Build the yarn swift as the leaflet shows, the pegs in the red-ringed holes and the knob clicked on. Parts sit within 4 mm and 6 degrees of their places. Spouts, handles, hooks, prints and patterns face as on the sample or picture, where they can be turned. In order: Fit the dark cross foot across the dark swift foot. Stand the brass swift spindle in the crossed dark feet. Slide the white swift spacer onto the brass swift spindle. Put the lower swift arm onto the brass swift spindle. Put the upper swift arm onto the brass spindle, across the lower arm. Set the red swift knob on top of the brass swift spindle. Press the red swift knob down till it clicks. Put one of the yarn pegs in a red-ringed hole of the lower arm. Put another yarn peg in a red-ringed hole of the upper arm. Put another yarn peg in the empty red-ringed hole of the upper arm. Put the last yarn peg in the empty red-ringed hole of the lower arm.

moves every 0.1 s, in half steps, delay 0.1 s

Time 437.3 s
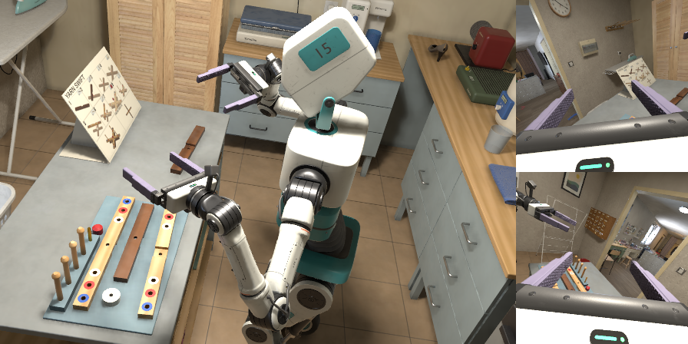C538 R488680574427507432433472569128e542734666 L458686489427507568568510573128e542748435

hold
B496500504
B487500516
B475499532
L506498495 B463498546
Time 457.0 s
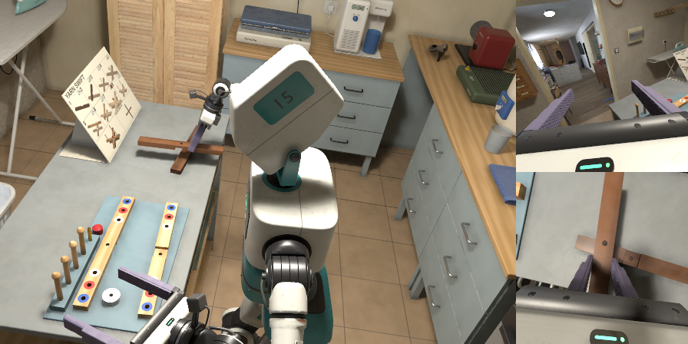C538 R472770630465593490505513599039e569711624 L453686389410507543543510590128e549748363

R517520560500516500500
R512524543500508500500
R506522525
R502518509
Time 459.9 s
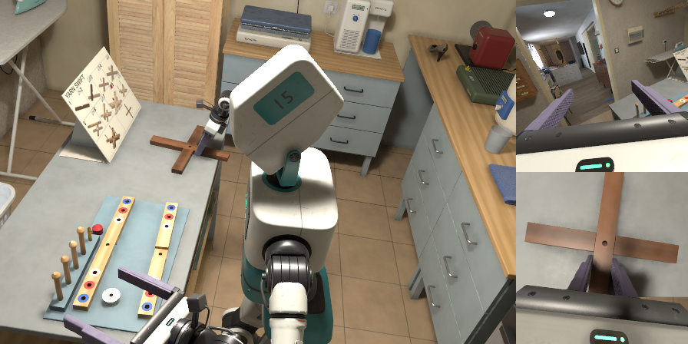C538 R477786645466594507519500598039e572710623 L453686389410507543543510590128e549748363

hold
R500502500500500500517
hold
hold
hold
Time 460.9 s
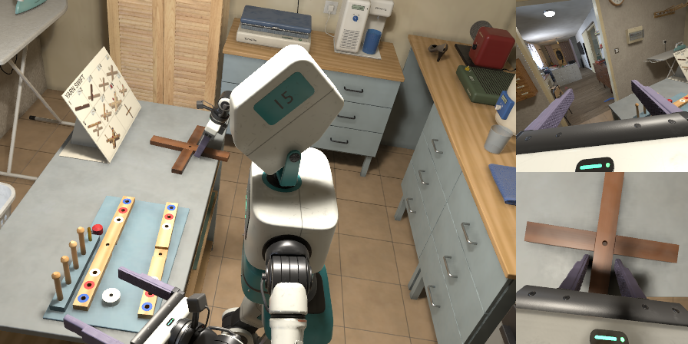C538 R477786645466594507519499598056e572710623 L453686389410507543543510590128e549748363

R499472498500500500474
R490458480500498500500e502508499
R479448456
R467454432500494500500
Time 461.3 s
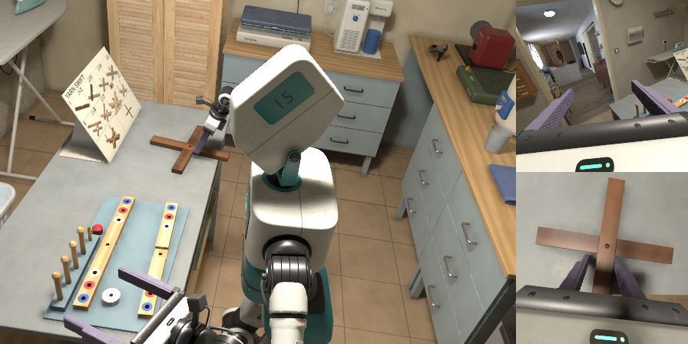C538 R476779642466594507518499598053e573710623 L453686389410507543543510590128e549748363

R460466415500488500500
R455476406500486500500
R454482405499488498500
R454486405497488500500
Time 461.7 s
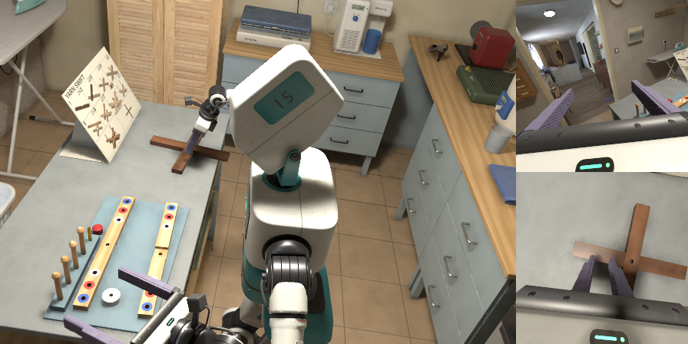C538 R467771623466594504510499599030e567709625 L453686389410507543543510590128e549748363

R454488405498486501500
R453488403500486500500
R454490402500486500500
R456490403500486500500
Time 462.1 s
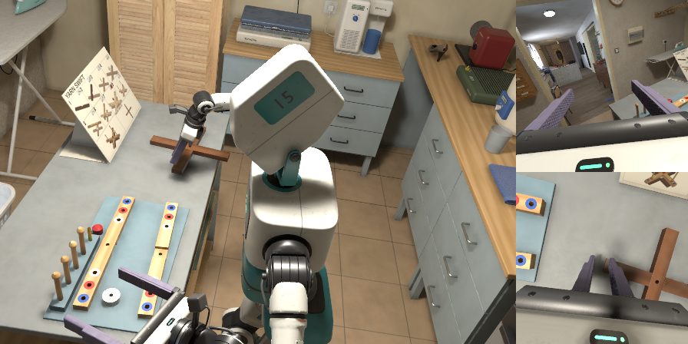C538 R456769602466594501500499600030e552709628 L453686389410507543543510590128e549748363

R454488405498486501500
R454488405498488501500
R454488405500488500500e408492484 Le500498500
R454488405500486500500e408486476
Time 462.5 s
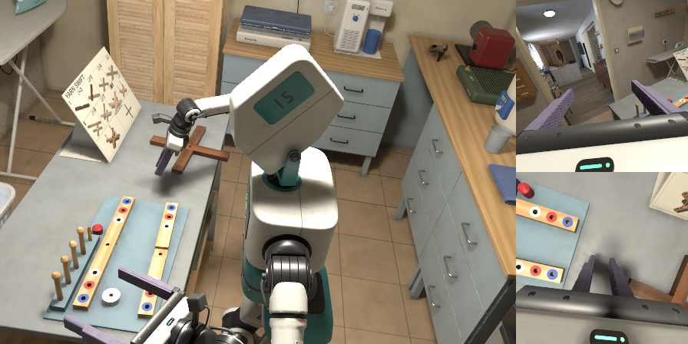C538 R446766581466594497490499600030e533708627 L453686389410507543543510590128e549748363

R454488405498486501500
R456490403497486500500
R456488403500486500500
R456488403500488500500
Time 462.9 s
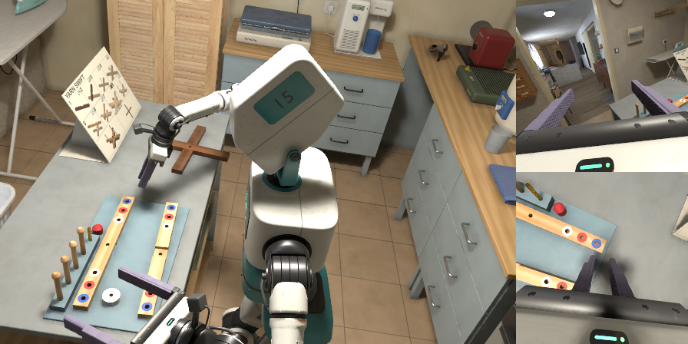C538 R436764560467594493480500598030e512706620 L453686389410507542543510590128e549748363

R454488405498488501500
R454490405498486501500e427486439
R456490403498486501500e431484434
R454490405500486503500e435492429
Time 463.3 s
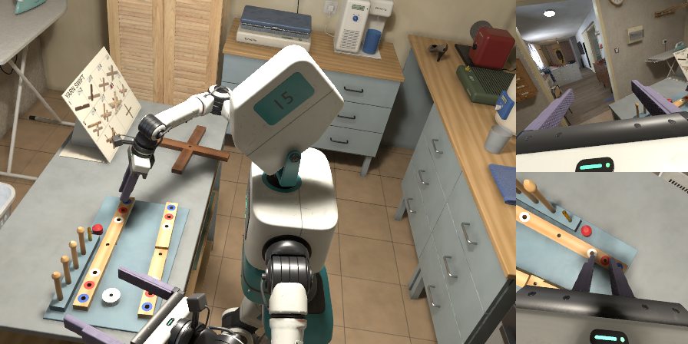C538 R426762538468594490470500595030e493704608 L453686389410507543543510590128e549748362

R455492406500488503500
R459500411500490500500
R461504417500490500500
R468514434
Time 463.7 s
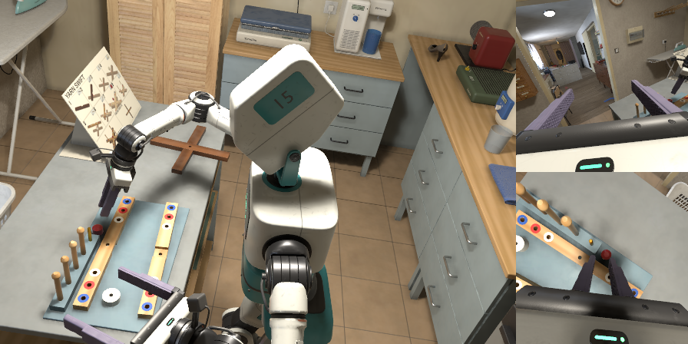C538 R416760518469594488462500592030e480703591 L453686389410507542543510590128e549748363

R478520454
R488520477
R494518492
hold
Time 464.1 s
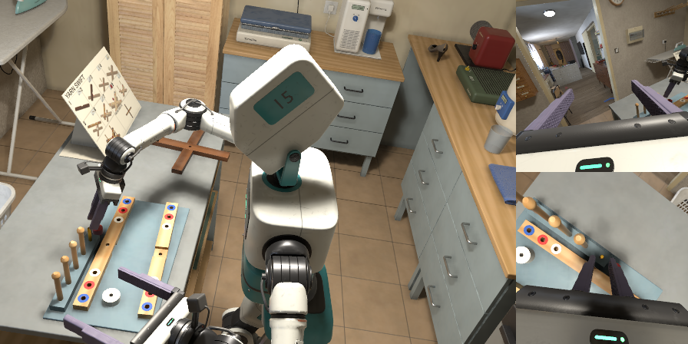C538 R412764509469594487460499592030e474704581 L453686389410507543543510590128e549748363

R500502500
hold
hold
R497508500
R496516498
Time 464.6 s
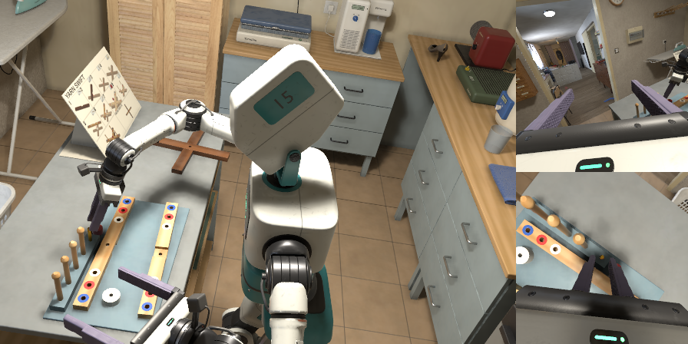C538 R412765509468594487460500592030e474705581 L453686389410507543543510590128e549748363

R492526496
R488530494
R491528494
R492522496
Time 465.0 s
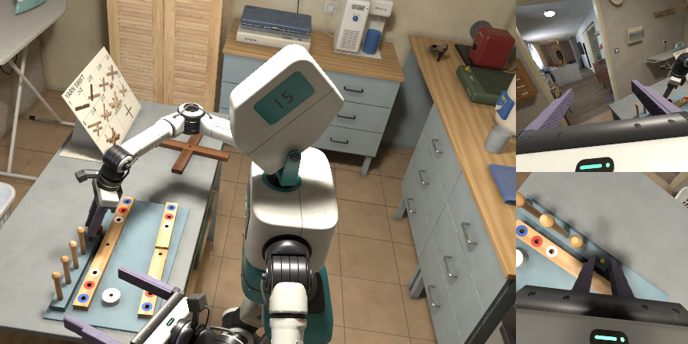C538 R410771508469594487460500592030e474707579 L453686389410507543543510590128e549748363

R493516498
R494512499
hold
hold
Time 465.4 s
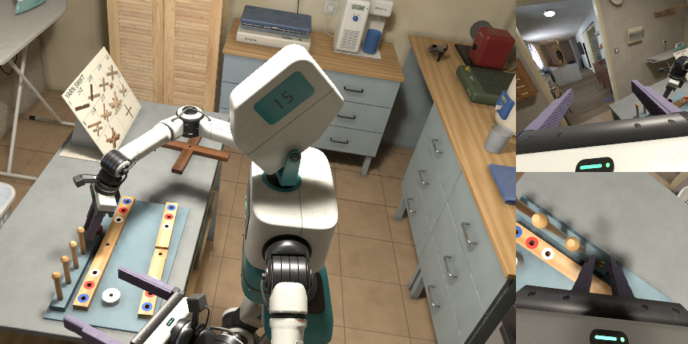C538 R408774508469594487460499592030e473709578 L453686389410507543543510590128e549748363

R500500500498498501470
R500500500
R500500500500500500500
hold
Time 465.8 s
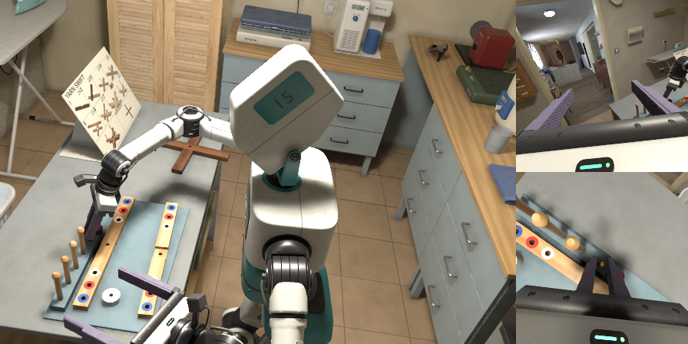C538 R409774508468594486460500591012e473710579 L453686389410507543543510590128e549748363

hold
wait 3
R500488500
R500474500
R501460502
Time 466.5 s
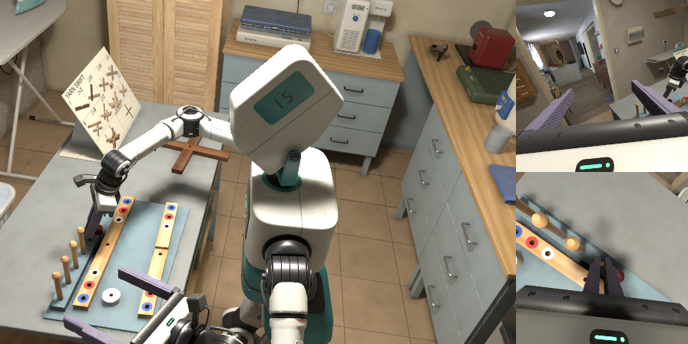C538 R408774508468594486460500592009e473709578 L453686389410507543543510590128e549748363

R506454511
R517452542500506500500
R531458575500514500500
R536472593499520498500
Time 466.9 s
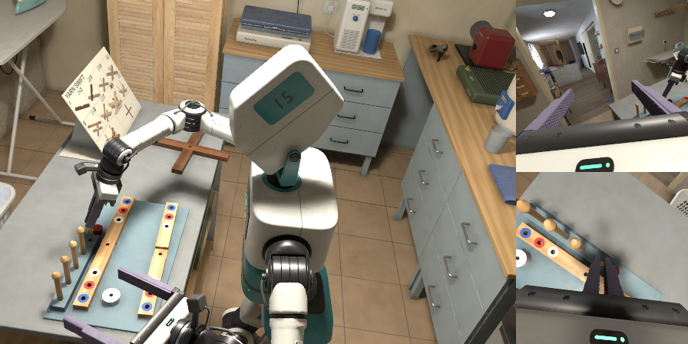C538 R409765510468594487460500592009e475705582 L453686389410507543543509590128e549748363

R540486600500526497500e548490579
R540494605502528499500e552492573
R540498605502528499500e557498570
R542502603500528497500e562502566
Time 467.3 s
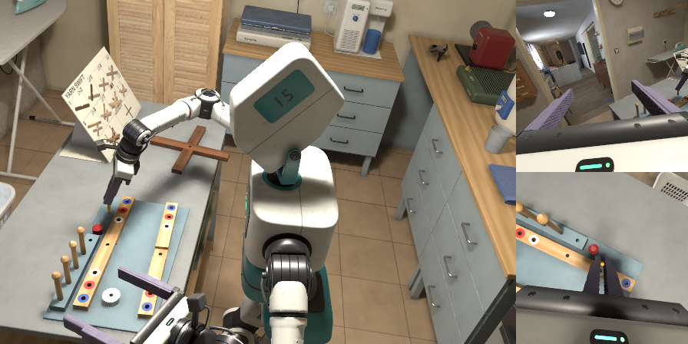C538 R419760533466594493479500598009e485703599 L453686389410507543543510590128e549748363

R542502603502528499500e567500563
R542504603502528499500
R542502603500528500500
R543502605500528500500
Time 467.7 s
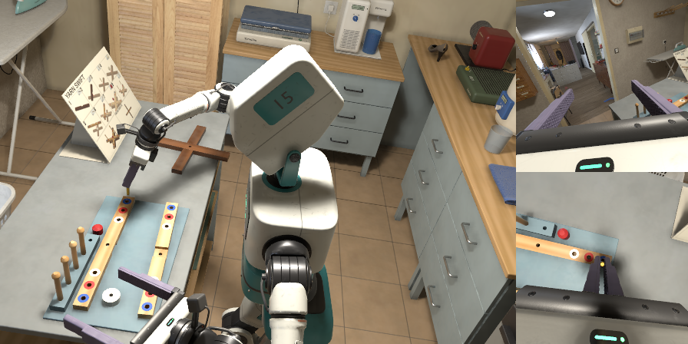C538 R428760556465594500500500600009e500703613 L453686389410507543543509590128e549748362

R543502605502528499500
R542502603502528499500
R542502603502528499500
R542502603500528500500
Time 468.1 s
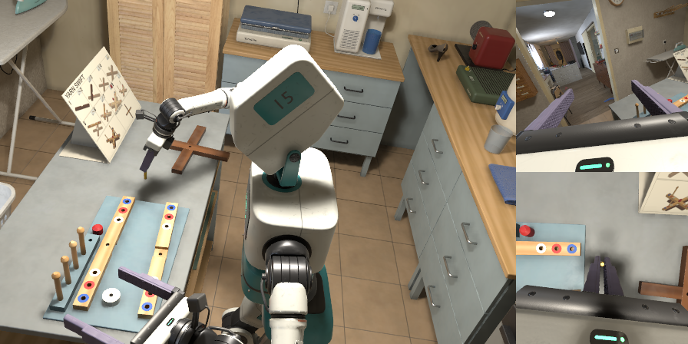C538 R438761579466594508522500598009e518706623 L453686389410507543543510590128e549748362

R542502603500528500500
R542502603502528499500
R542502603502528499500
R544502602502528499500
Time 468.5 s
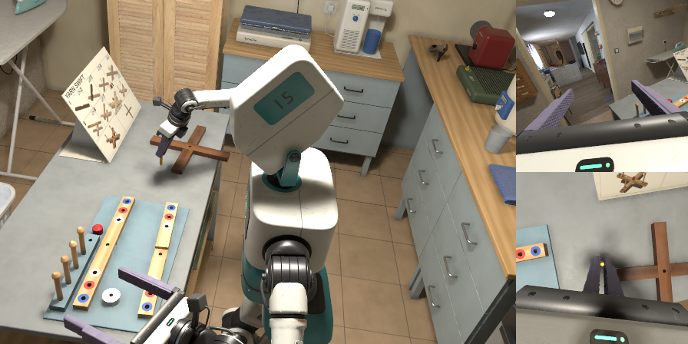C538 R447761602468594515542500591009e535708627 L453686389410507543543510590128e549748362

R545502604500528500500
R542502603500528500500
R542504603502528499500
R540510597502526499500
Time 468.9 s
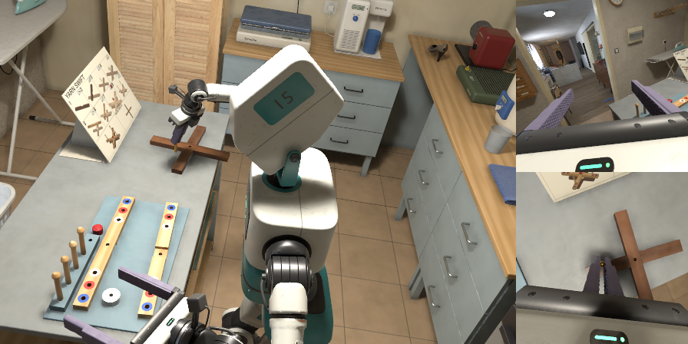C538 R457762625472594521560500580009e548709628 L453686389410507543543510590128e549748362

R538516589500520500500e535510497 Le501500502
R530522570501512502500
R520526550501506502500
R513526528502502499500
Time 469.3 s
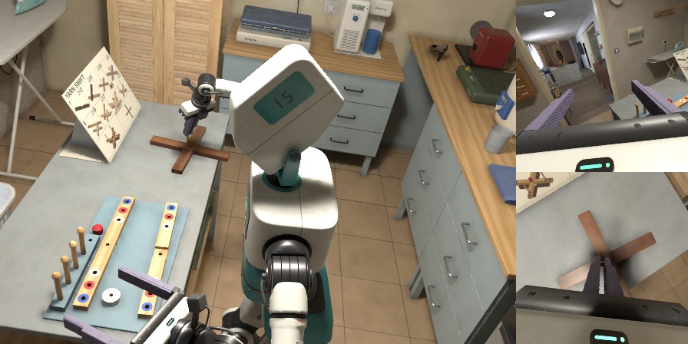C538 R465765644476594524572500570009e556710627 L453686389410507543543510590128e549748363

R504518509
R501510502
hold
R499500498
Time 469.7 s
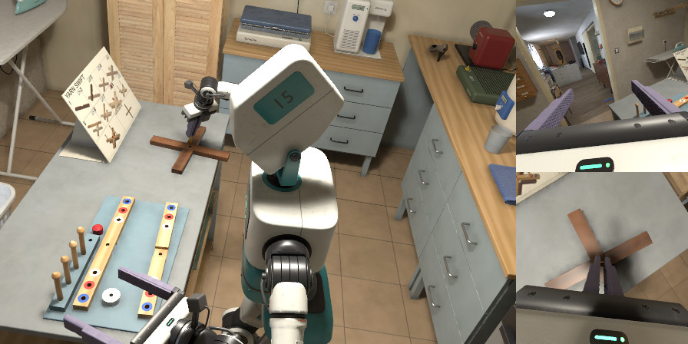C538 R467769648476594525572500569009e558710627 L453686389410507543543510590128e549748363

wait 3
R500502500
R500504500
R500506500
R500508500
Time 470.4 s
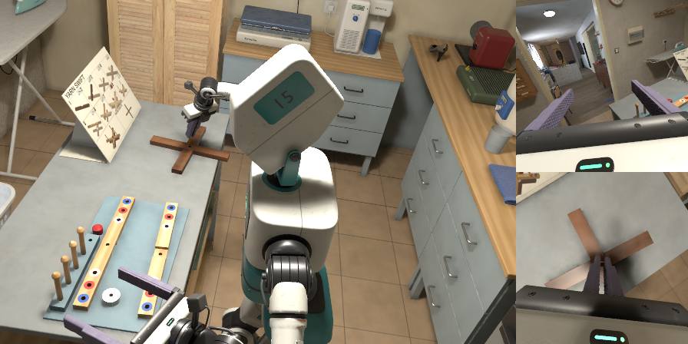C538 R467770648476594525572500569009e558710627 L453686389410507543543510590128e549748363

R500510500
R500510500
R500512500
R502516499
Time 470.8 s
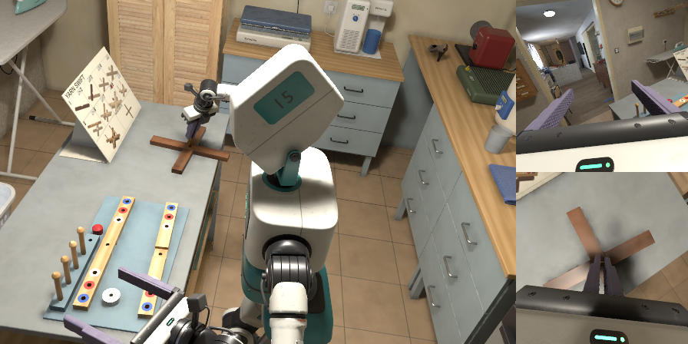C538 R467772648476594525572500569009e558710627 L453686389410507543543510590128e549748363

R500518500
R500518500
R500514500
R500510500
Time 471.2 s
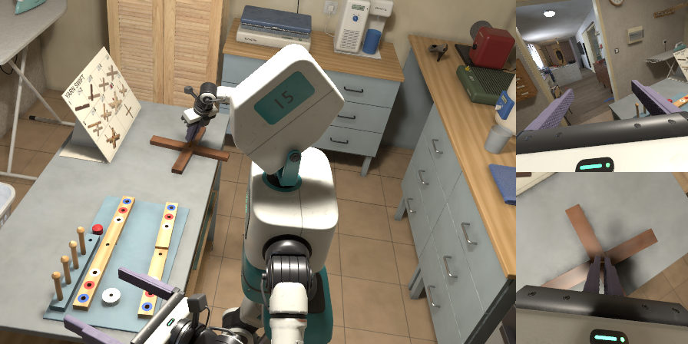C538 R467775648476594526572500569009e558710627 L453686389410507543543510590128e549748363

hold
hold
R500504500
hold
R500504500500500500521
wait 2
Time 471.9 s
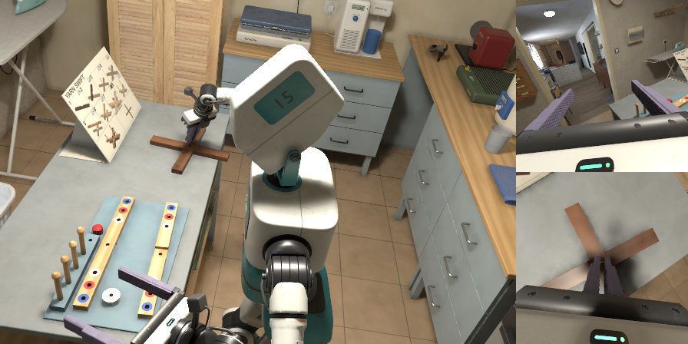C538 R467776648476594526572500569009e558710627 L453686389410507543543509590128e549748363

hold
hold
hold
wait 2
R500486500500500500532
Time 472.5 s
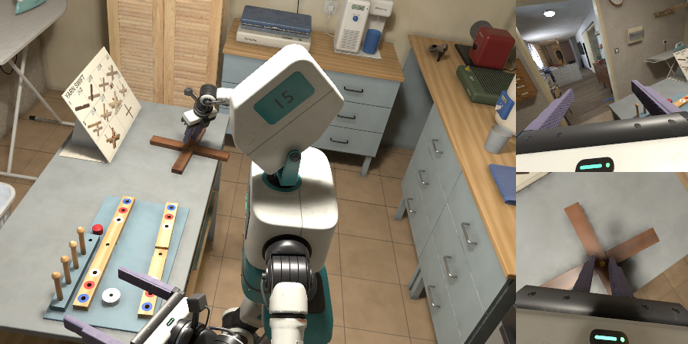C538 R467776648476594526572500569030e558710627 L453686389410507543543510590128e549748363

R500470497
R498450484
R494438465500496500500
R489442436500486500500
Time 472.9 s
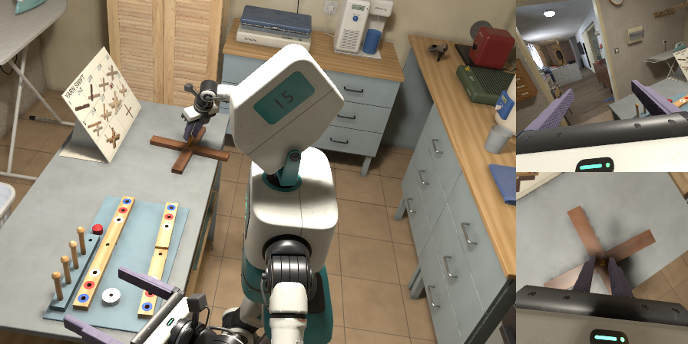C538 R467770647476594526572500569031e558710627 L453686389410507543543510590128e549748363

R484458412499480498500
R481476397499476498500
R482490392500472500500
R483498390500472500500
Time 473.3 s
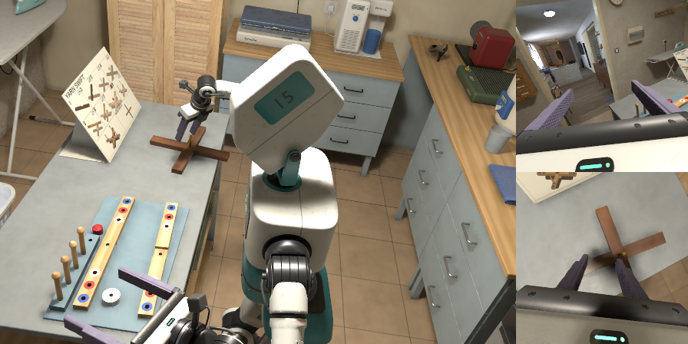C538 R464760629473594522562499578062e555709627 L453686389410507543543510590128e549748363

R482504392497472500500
R482506392497472500500
R483506393500472500500
R483506393500472500500
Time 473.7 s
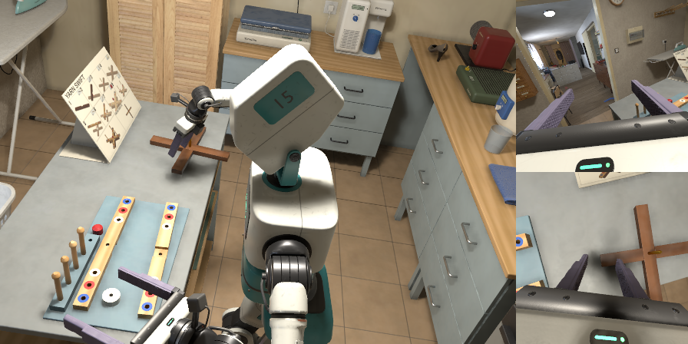C538 R460760604469594516544500590062e547708628 L453686389410507543543510590128e549748363

R483506390497472500500
R483506390497472500500e428490491 Le500500500
R483504390500472500500
R482504392500472500500
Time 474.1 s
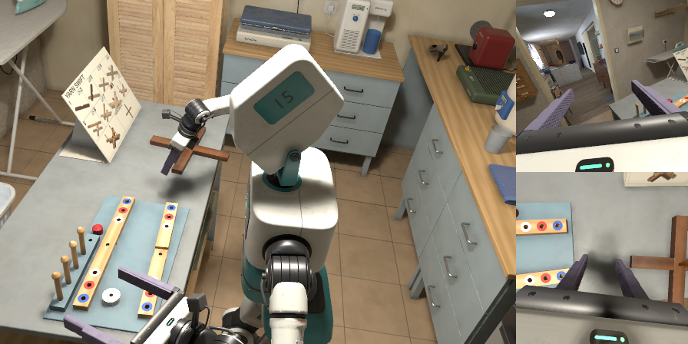C538 R456762580467594509524500597062e532707627 L453686389410507543543510590128e549748363

R484506392497472500500
R483506393497472500500
R484506392500472500500e415488459
R483506390500472500500
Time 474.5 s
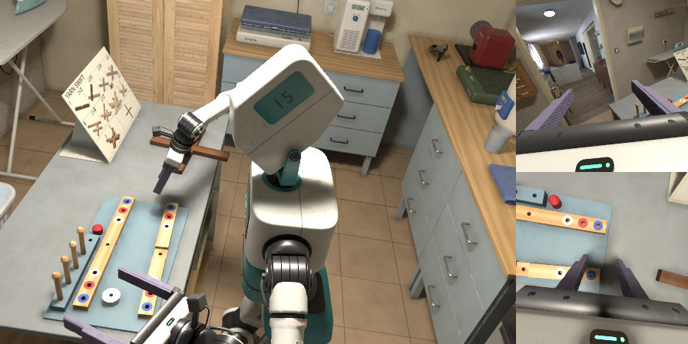C538 R452763556466594501503500600062e512705620 L453686389410507542543510590128e549748363

R483504390498472501500
R484506392497470500500
R486504394498470501500
R486504391498472501500e433496427
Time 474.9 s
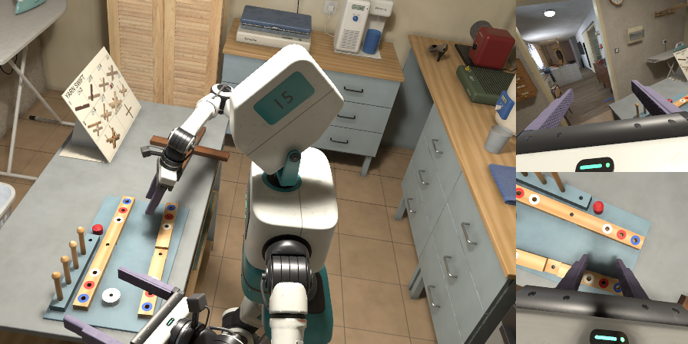C538 R448764532466594494481499598062e494704608 L453686389410507542543510590128e549748363

R486504391498472501500e439494421
R484506392500472500500e445498423
R484506392499472498500e453502423
R484506392497472500500
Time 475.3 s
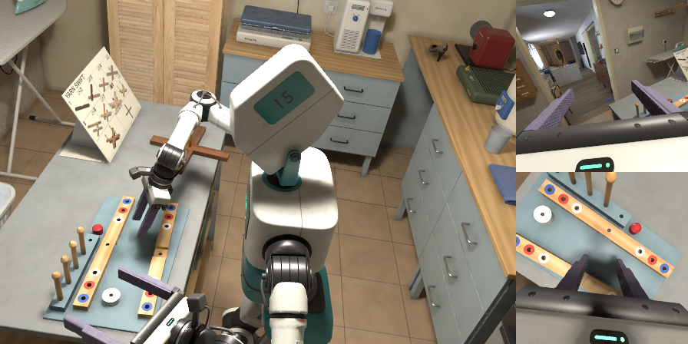C538 R445765508468594487460499592062e480703591 L453686389410507542543510590128e549748363

R486504394498472501500
R486506394498472501500
R486510394498474501500
R486514398498478501500
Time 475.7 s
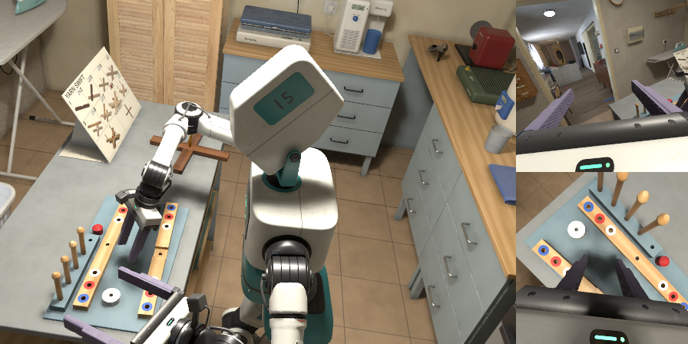C538 R441767484473594481441500581062e471704572 L453686389410507542543510590128e549748362

R488518410498482501500
R487524430
R491528452498496501500
R494526475
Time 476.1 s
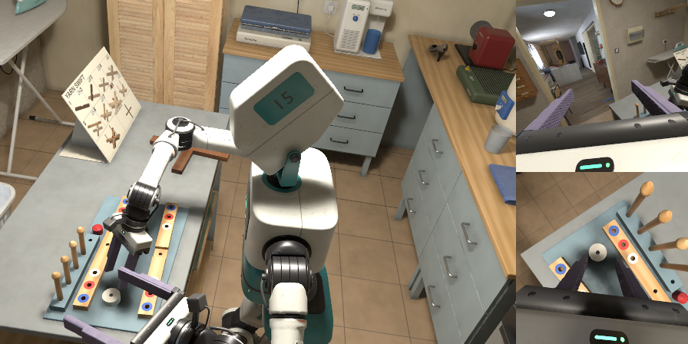C538 R439771464476594477431500573062e468707554 L453686389410507542543510590128e549748362

R497520492
R500510500
hold
hold
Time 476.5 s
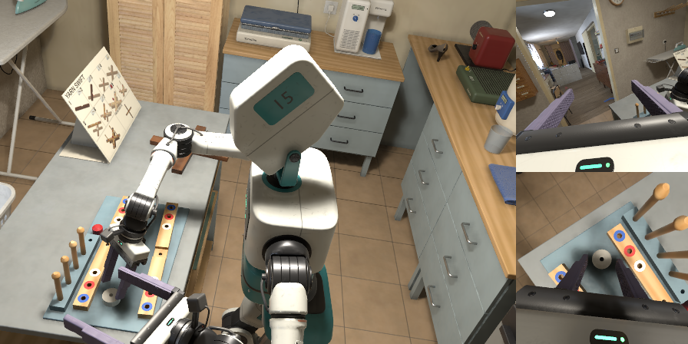C538 R438775461476594476431500572062e468710551 L453686389410507543543510590128e549748362

R496512498
R495524496
R496530495
R496530495
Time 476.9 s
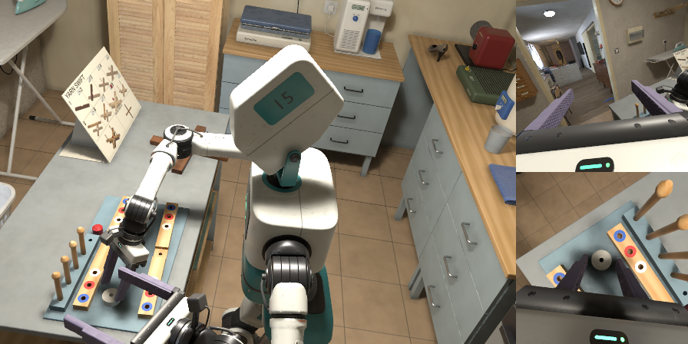C538 R438778461475594476431500572062e468711550 L453686389410507543543510590128e549748362

R496526495
R498518497
R499510498
R500504500500502500500
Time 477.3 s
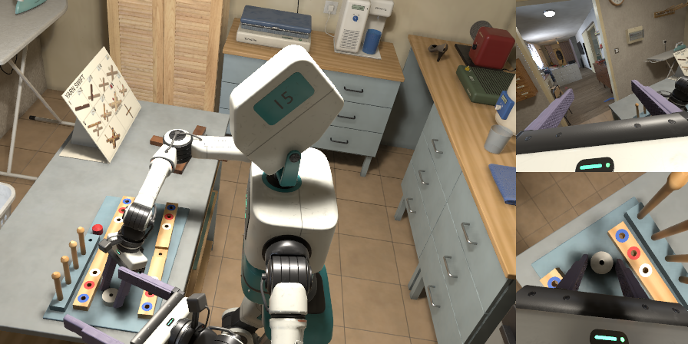C538 R437783460475594476431500572062e468714549 L453686389410507543543510590128e549748362

hold
R500500500500500500460
R500500500500500500460
R500500500500500500460
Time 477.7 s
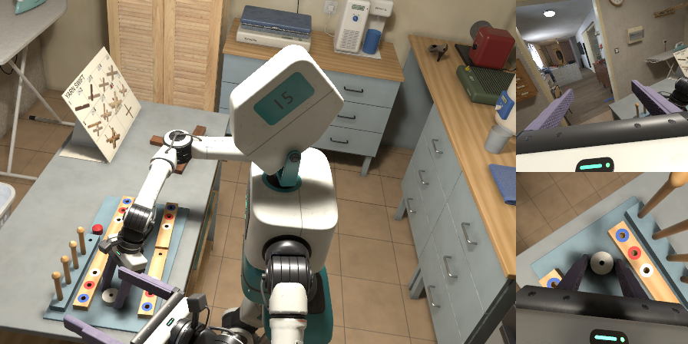C538 R437784460475594476431500573062e468714549 L453686389410507543543510590128e549748362

R500500500500500500460
R500500500500500500490
R500500500500500500490
R500500500500500500490
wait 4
R501488502
R502474509
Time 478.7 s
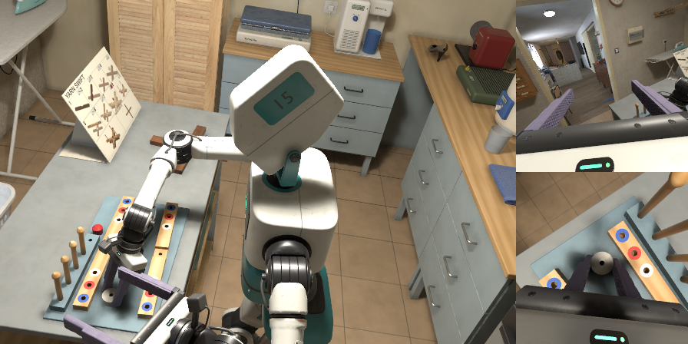C538 R437784460475594476431500573046e468714549 L453686389410507543543510590128e549748362

R504462532500502500500
R507456557500506500500
R511460582500516500500e506472575
R514472596500522500500e512470583
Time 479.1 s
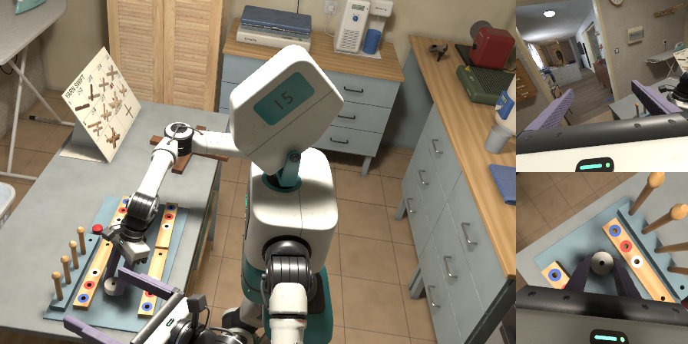C538 R438776466474594477433500574046e468710556 L453686389410507543543509590128e549748362

R515480604502526499500e517482587
R514486606502528499500e523488585
R516490608502528499500
R516492608502528499500
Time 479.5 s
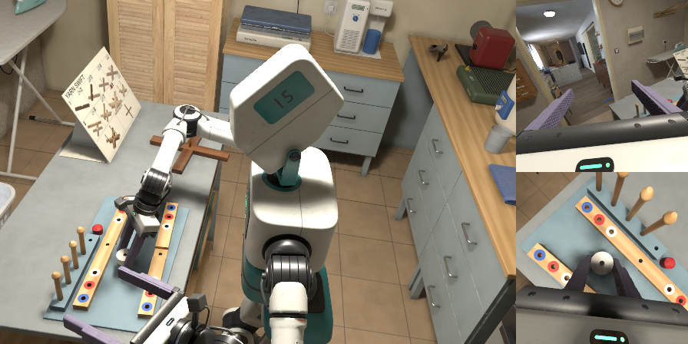C538 R441771489470594482448500586046e472706575 L453686389410507543543510590128e549748363

R514490606502528499500
R514492606502528499500
R516492608502528499500
R516490608502528499500
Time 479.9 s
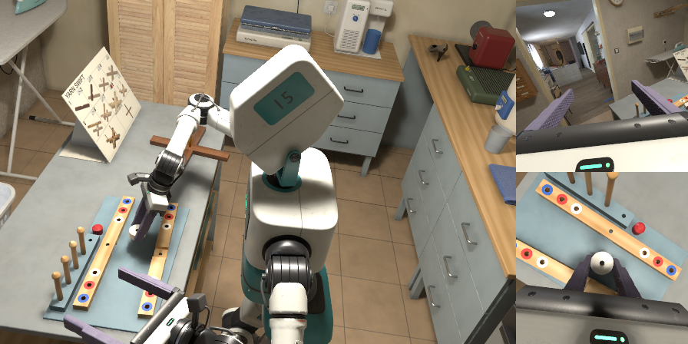C538 R445769512467594488467500595046e481705594 L453686389410507543543510590128e549748362

R514490606502528499500e565492574
R514492606502528499500
R517492607502528499500
R517492607502528499500
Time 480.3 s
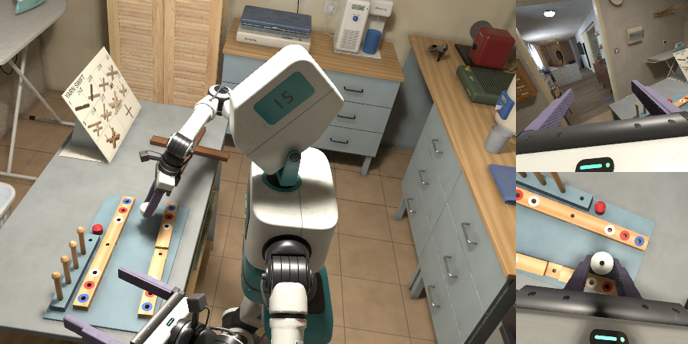C538 R448767536465594496488500599046e496704610 L453686389410507543543510590128e549748363

R516490605500528500500
R516490605500528500500
R517492607502528499500
R517492607502528499500
